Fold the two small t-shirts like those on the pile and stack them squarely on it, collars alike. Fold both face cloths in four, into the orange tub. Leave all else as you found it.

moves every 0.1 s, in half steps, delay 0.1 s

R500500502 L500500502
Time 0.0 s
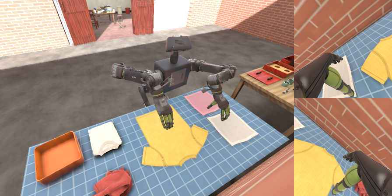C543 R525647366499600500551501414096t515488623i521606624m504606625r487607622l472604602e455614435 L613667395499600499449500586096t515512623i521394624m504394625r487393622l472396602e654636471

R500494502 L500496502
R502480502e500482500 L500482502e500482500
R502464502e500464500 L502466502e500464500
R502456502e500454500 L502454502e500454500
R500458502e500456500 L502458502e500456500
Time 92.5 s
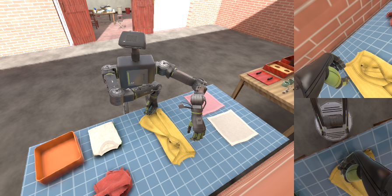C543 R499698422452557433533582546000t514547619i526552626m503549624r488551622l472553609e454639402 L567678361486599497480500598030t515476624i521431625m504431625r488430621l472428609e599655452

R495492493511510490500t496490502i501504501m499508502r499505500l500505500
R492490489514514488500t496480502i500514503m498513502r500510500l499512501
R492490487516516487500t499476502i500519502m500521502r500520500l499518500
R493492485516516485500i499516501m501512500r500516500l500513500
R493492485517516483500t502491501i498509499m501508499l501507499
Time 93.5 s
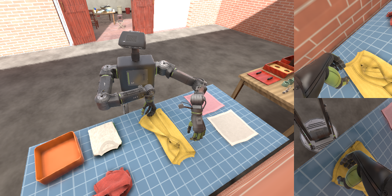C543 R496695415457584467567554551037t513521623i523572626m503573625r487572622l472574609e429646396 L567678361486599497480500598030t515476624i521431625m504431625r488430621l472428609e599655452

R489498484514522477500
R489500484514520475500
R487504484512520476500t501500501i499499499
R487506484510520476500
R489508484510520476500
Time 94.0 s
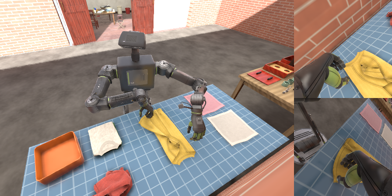C543 R494695412472595486586531542036t514521624i522572626m504572626r487573622l472574609e413653398 L567678361486599497480500598030t515476624i521431625m504431625r488430621l472428609e599655452

R489510486511520478500
R490510488509520478500
R490510488505518479500
R490512488505516481500
R490512489505514483500
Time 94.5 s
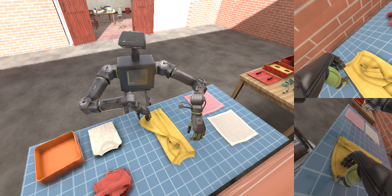C543 R492698408491600497596509527035t515521625i521571625m504572626r487573622l472574609e399661402 L567678361486599497480500598030t515476624i521431625m504431625r488430621l472428609e599655452

R492512491504512485500
R495508497500508490500
hold
hold
hold
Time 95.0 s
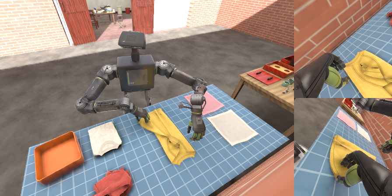C543 R491699406500600500598500519035t515521625i521571625m504572626r487573622l472574609e394664405 L567678361486599497480500598030t515476624i521431625m504431625r488430621l472428609e599655452

R498506500
R498516500
R500522502
R500524502
R500520502
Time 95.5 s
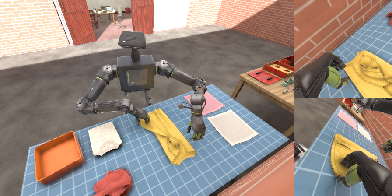C543 R491703406500600500598500520035t515521625i521571625m504572626r487573622l472574609e394666406 L567678361486599497480500598030t515476624i521431625m504431625r488430621l472428609e599655452

R498514500
hold
R498508500t500501500
Ri500501501
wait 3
Rt500506500i500495500m500495500r500495500l500494500
R500508500500500502500i500494500
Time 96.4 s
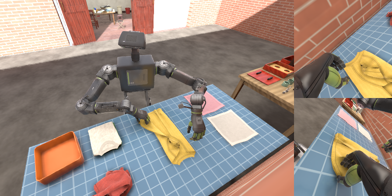C543 R492704406501600500598499520033t515523625i521570626m504571625r487572622l472573609e394666406 L567678361486599497480500598030t515476624i521431625m504431625r488430621l472428609e599655452

R502508502i500494500m500495500r500495500l501494500
Rt500505500i500493500m500495500r500495500l501495500
R500508502500500502500t500505500i500494500m500495500r500495500l500495500
R502508502t500505500i500493500m500495500r500495500l500496500
R502508502t500505500i500493499m500495500r500495500l500496500
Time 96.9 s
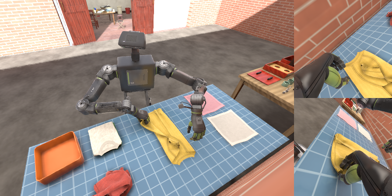C543 R493704407501600500598499520016t515531625i521562626m504562625r487563622l472564609e395666405 L567678361486599497480500598030t515476624i521431625m504431625r488430621l472428609e599655452

R502508502t500505500i500493499m500495500r500495500l500496500
R502508502t500505500i500493500m500495500r500495500l500496500
R503506504t500506500i500495500m500495500r500494500l500496500
Rt500506500i500494500m500495500r500494500l500496500
R500508502t500506500i500493499m500495500r500494500l500495500
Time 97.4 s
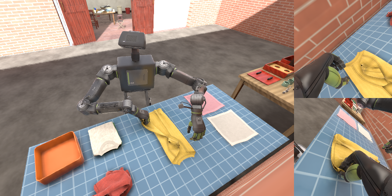C543 R494704407501600500598499519002t515537625i521553626m504555625r487554622l472557609e397667405 L567678361486599497480500598030t515476624i521431625m504431625r488430621l472428609e599655452

R503508504t500508499i500493498m500495500r500494500l500495500
Rt500505499i500497499m500495500r500494500l500495500
Rm500494499l500495500
Rt501513496i499495498m500498498
Rt503525491i498488495m500496497
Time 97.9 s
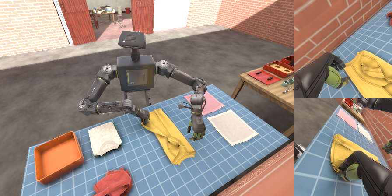C543 R495704407500600500598500519000t514536626i522551626m504550626r487547622l472550609e397667405 L567678361486599497480500598030t515476624i521431625m504431625r488430621l472428609e599655452

Rt504535484i498483492m501493495
Rt505537482i498481491m501491495
R498506500
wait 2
R497496507499494508500
R496486511497488517500
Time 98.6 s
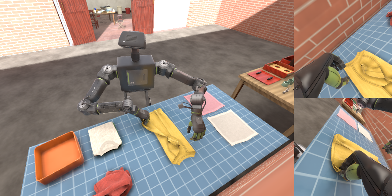C543 R494703407498600500598502521000t514538625i520552626m504552625r487547622l472549609e398666404 L567678361486599497480500598030t515476624i521431625m504431625r488430621l472428609e599655452

R498480511495484519500
R496478513495482519500
R496478513493482521500
R496480515491480522500m501491496
R501482516492478524500
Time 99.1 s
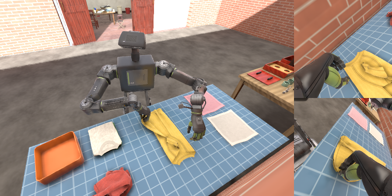C543 R493698410480598492591522536000t514538625i520552626m504551625r487547622l472549609e408658399 L567678361486599497480500598030t515476624i521431625m504431625r488430621l472428609e599655452

R503486518490478524500
R505488519488476522500
R508490521488476522500
R510494521488476522500
R512500520485474521500
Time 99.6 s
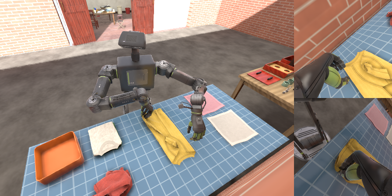C543 R494694414463589475573545551000t514538625i520552626m504551625r487547622l472549609e423649396 L567678361486599497480500598030t515476624i521431625m504431625r488430621l472428609e599655452

R513504518485474521500
R513506518485476519500
R515510518485478517500
R515514518484478515500
R515514518484478513500
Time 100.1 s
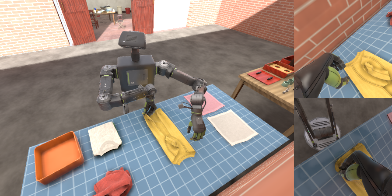C543 R498696418457577453552564557000t514538625i520552626m504551625r487547622l472549609e439645397 L567678361486599497480500598030t515476624i521431625m504431625r488430621l472428609e599655452

R513516518484480513500
R512518514486482511500
R512516512489484508500
R507510507493490505500
R501504504
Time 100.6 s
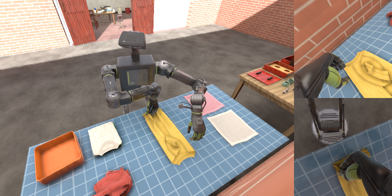C543 R501699420458567438536575556000t514539625i520552626m504551625r487547622l472549609e450644400 L567678361486599497480500598030t515476624i521431625m504431625r488430621l472428609e599655452

hold
hold
R498498502502502498500t505535484
R501494504t503524490i500490496m501499498r499506500l499506501
R501494506502500498500t502501497i501509501m500510500r499520502l499514501
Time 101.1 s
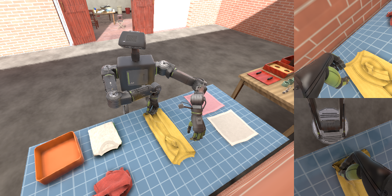C543 R501698421458567439537574556000t514539625i521552626m504552625r487548622l472550609e450643400 L567678361486599497480500598030t515476624i521431625m504431625r488430621l472428609e599655452

R501494506502500498500t500484500i500517500m500519501r500520500l500521501
R499494506502500498500t500480500i499518499m500516500r500517499l501515500
R499494506502500498500i499514499m500512500r501510498
R501494506502500498500t500493499i500506499l501506499
R501494506504502497500t500499500m500502500
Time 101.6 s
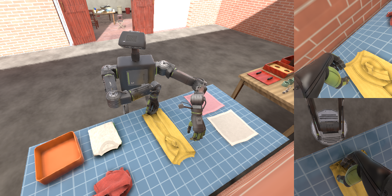C543 R502697422460569440539572557036t515522624i521572625m504572625r487572621l472571610e450643400 L567678361486599497480500598030t515476624i521431625m504431625r488430621l472428609e599655452

R501488506509508492500e491494495
R503480508512516490500e481482495
R504474510514518488500e481474495
R504474512516518487500e477482494
R502476512516518487500e472494492
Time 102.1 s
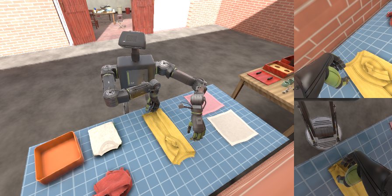C543 R503691425460579454552561559035t515522625i521572625m504572625r487573621l472574609e445639399 L567678361486599497480500598030t515476624i521431625m504431625r488430621l472428609e599655452

R499478508514520486500
R491482497514524486500
R482486487513528484500
R474488480513528482500
R474488480513528482500
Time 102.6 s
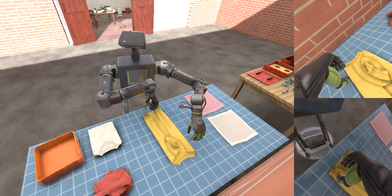C543 R501687424464590474573544552035t515522625i521572625m504572625r487573621l472574609e432641396 L567678361486599497480500598030t515476624i521431625m504431625r488430621l472428609e599655452

R475488482511528482500e433526497
R475490482509530482500e435530501
R473490482509530482500
R475488482509528480500
R475490482507528481500
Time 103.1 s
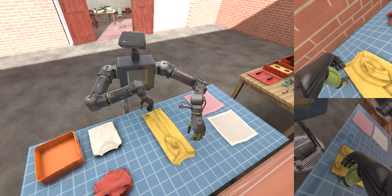C543 R495683419476597492591525533035t515522625i521572625m504572625r487573621l472574609e414648397 L567678361486599497480500598030t515476624i521431625m504431625r488430621l472428609e599655452

R473490482505530479500
R473490482505530479500
R475490486503526481500
R485494492502516488500
hold
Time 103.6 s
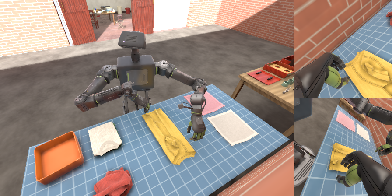C543 R489681415492600499599508510035t515522625i521572625m504572625r487573621l472574609e398651401 L567678361486599497480500598030t515476624i521431625m504431625r488430621l472428609e599655452

R500502500
hold
hold
hold
L488500498502510498500
L479500495505520495500
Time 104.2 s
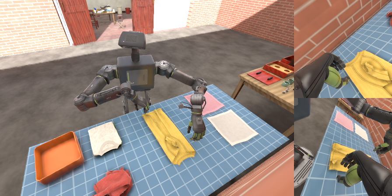C543 R489681415492600500599508510035t515522625i521572625m504572625r487573621l472574609e398652401 L567678361486599498481500598030t515476624i521431625m504431625r488430621l472428609e599655452

L473502494507524493500
L471502495507524493500
L469502495509526492500
L469502495509528492500
L467504495509530492500
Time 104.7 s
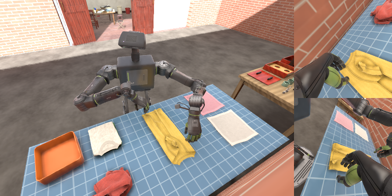C543 R489681415492600500599508510035t515522625i521572625m504572625r487573621l472574609e398652401 L559679359493599507504493600030t515476624i521431625m504431625r488430621l472428609e594654444

L464506494509532492500
L464506494509534492500
L464506494509534492500
L465508496509534492500e473484470
L463508496509534492500e468488469
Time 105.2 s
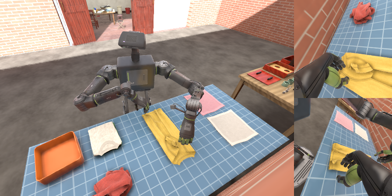C543 R489681415492600500599508510035t515522625i521572625m504572625r487573621l472574609e398652401 L550680358504599517533483593030t515476624i521431625m504431625r488430621l472428609e586652436

L465508496509534492500e467492471
L465512496511532492500
L469514495511532492500
L469518497511532492500
L471524497509528490500
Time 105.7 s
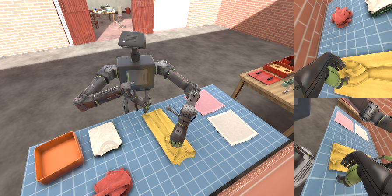C543 R489681415492600500599508510035t515522625i521572625m504572625r487573621l472574609e398651401 L542683356518596523559471576030t515476624i521431625m504431625r488430621l472428609e576650428

L471530499509526490500
L473532498507526493500
L475534498507526493500
L480532499507522491500
L482528501505518491500
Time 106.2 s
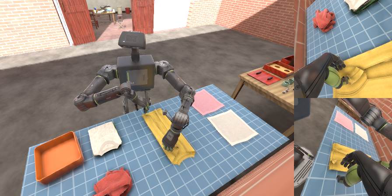C543 R489681415492600500599508510035t515522625i521572625m504572625r487573621l472574609e398651401 L535692355531592524573461556030t515476624i521431625m504431625r488430621l472428609e566651422

L490516502503512495500
hold
L500500502
hold
hold
hold
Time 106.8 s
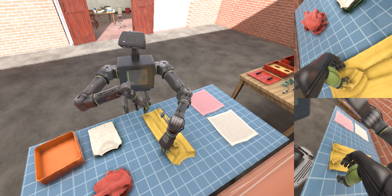C543 R489681415492600500599508510035t515522625i521572625m504572625r487573621l472574609e398651401 L533694355536590524575457550030t515476624i521431625m504431625r488430621l472428609e564652421

hold
L502500502
hold
L500500502
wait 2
L510500509
L521500515
L527502518
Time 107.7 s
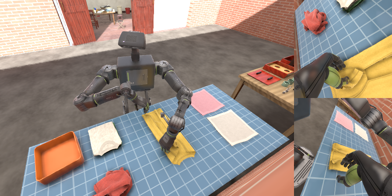C543 R489681415492600500599508510035t515522625i521572625m504572625r487573621l472574609e398651401 L535694356536590524575457550030t515476624i521431625m504431625r488430621l472428609e566652423

L525502518
L523502518
L525500518500498500500
L525500518
L525502516
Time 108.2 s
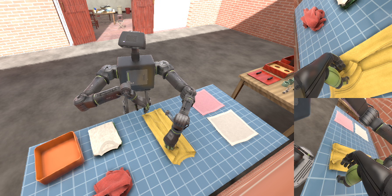C543 R489681415492600500599508510035t515522625i521572625m504572625r487573621l472574609e398652401 L542694360535590524575457551030t515476624i521431625m504431625r488430621l472428609e574654427

L525502516
L523500516
L523500518
L525502518
L525502516
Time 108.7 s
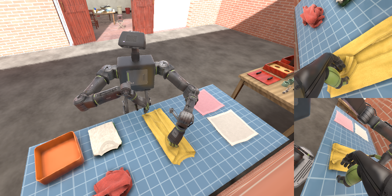C543 R489681415492600500599508510035t515522625i521572625m504572625r487573621l472574609e398652401 L549695365535591524575457551030t515476624i521431625m504431625r488430621l472428609e580655431

L523502516e521496515
L523502518
L523502518
L523502516
L523502516
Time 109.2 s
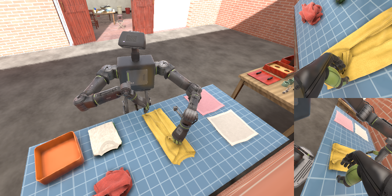C543 R489681415492600500599508510035t515522625i521572625m504572625r487573621l472574609e398651401 L555695369535590524575457551030t515476624i521431625m504431625r488430621l472428609e585655436

L523502516
L523502516
L523502516
L523500516498498502500
L521488519495492507500
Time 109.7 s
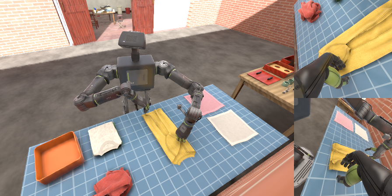C543 R489681415492600500599508510035t515522625i521572625m504572625r487573621l472574609e398651401 L562695373535591524575458551030t515476624i521431625m504431625r488430621l472428609e590655441

L518476523493486509500
L514472524492482512500
L514470524490482512500
L514470524490482512500
L512472522492482512500
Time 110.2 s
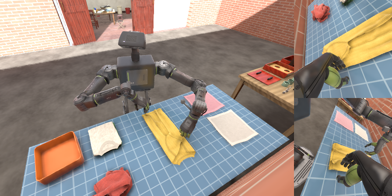C543 R489681415492600500599508510035t515522625i521572625m504572625r487573621l472574609e398652401 L566689379523595520570469564030t515476624i521431625m504431625r488430621l472428609e599655451

L509484515495488507500
hold
hold
L498500500
hold
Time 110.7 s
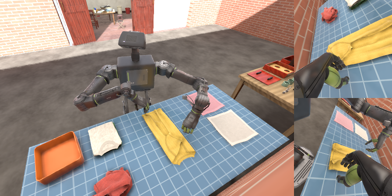C543 R489681415492600500599508510035t515522625i521572625m504572625r487573621l472574609e398651401 L568686381518597519567474570030t515476624i521431625m504431625r488430621l472428609e600655454

hold
B499500504
B496500517
B492499535
B488498551
B485498560
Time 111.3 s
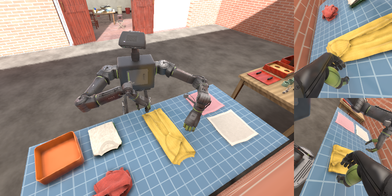C543 R494681418492600499598508517035t515522625i521572625m504572625r487573621l472574609e406651397 L575686390516597520562474574030t515476624i521431625m504431625r488430621l472428609e603654469

B485498562
B487498557
B489498546
B493499531
B497499513
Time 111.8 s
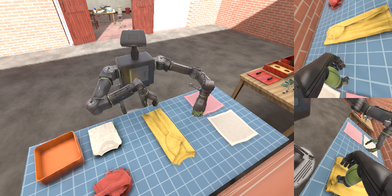C543 R507681430492600497593508537035t515522625i521572625m504572625r487573621l472574609e424651392 L591686419512597523545474585030t515476624i521431625m504431625r488430621l472428609e603655500

hold
hold
hold
hold
R489502496500508498500t500499500m500501500r500501500l500501500 L473500496496498503500t500503500i500497500m500496500r500496500l500496500
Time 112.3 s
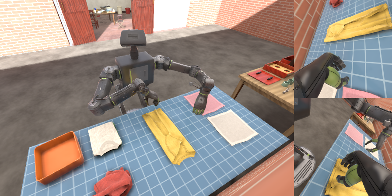C543 R507681431492600497592508538035t515522625i521572625m504572625r487573621l472574609e424651391 L592686420512597523544474586030t515476624i521431625m504431625r488430621l472428609e603654500

R480502489502516498500 L447500488490494504500
R473502486501520496500 L435500487488492504500r500497500
R473502486499520496500 L431502489489492506500
R475504486499522496500 L426502492487492506500
R477506486501524496500 L422502495487490506500
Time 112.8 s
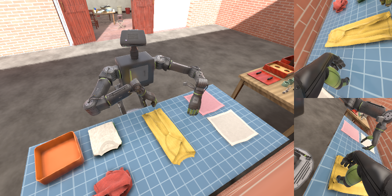C543 R502681428495600499597505523037t515521625i521572625m504573625r487574621l472575609e414652393 L577686417507599515540483590036t515479624i521428625m504427625r488426621l472425609e602657500

R477510486501526496500 L422502497489490506500
R477510486499528496500 L421502499488490504500
R482512487499528496500 L422504505488490504500
R484512488499528496500 L424506509490490504500
R488514490500530498500 L427506514492488503500e493506485
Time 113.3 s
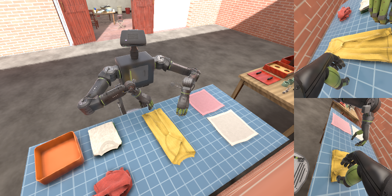C543 R497683424499600500600501498037t515521625i521572625m504573625r487574621l472575609e404654395 L556686416502600505531495595037t515479624i521428625m504427625r488426621l472425609e601661498

R490516489500530498500 L430506518494488503500
R492518491500528498500 L434506519494490501500
R497518492498528500500 L439508522496490501500
R501520494498526500500 L445510525498490500500
R503524493500526500500 L450516529500490500500
